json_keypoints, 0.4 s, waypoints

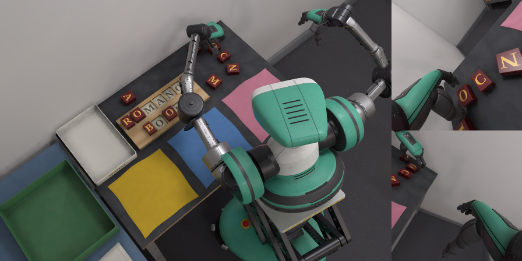R 495 -348 179, 0 0 -100, 100 0 0, 96, tips 15 -12 123, 21 106 124, 4 106 125, -13 107 122, -28 104 102. L 728 -37 50, 23 3 -97, -16 99 -1, 60, tips 15 -10 124, 24 -84 126, 6 -85 126, -10 -41 65, -22 -39 60. Base. Camera -265 517 1520, 40 -18 -90, -47 -88 -4
{"right": {"points": [495.5, -348.3, 299.5, 437.4, -348.3, 179.5, 553.4, -348.3, 179.4], "thumb": [14.9, -12.0, 123.1], "index": [21.1, 105.6, 124.2], "middle": [3.9, 106.3, 125.3], "ring": [-12.6, 106.7, 121.6], "little": [-28.2, 104.4, 102.2]}, "left": {"points": [699.6, -41.0, 166.5, 721.4, 2.2, 49.6, 734.1, -76.7, 50.1], "thumb": [14.9, -9.6, 124.2], "index": [23.6, -84.3, 125.6], "middle": [6.5, -84.5, 125.5], "ring": [-10.1, -40.6, 65.5], "little": [-21.7, -38.6, 59.6]}, "base": [0.0, 0.0, 0.000]}

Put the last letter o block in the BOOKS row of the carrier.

{"right": {"points": [495.4, -348.2, 299.5, 437.3, -348.2, 179.6, 553.3, -348.2, 179.5]}, "left": {"points": [700.6, -43.7, 142.7, 721.9, 0.9, 26.3, 734.7, -78.0, 25.8], "index": [23.6, -84.9, 125.6], "middle": [6.4, -85.1, 125.5], "ring": [-10.1, -40.7, 65.1], "little": [-20.8, -38.8, 59.1]}}
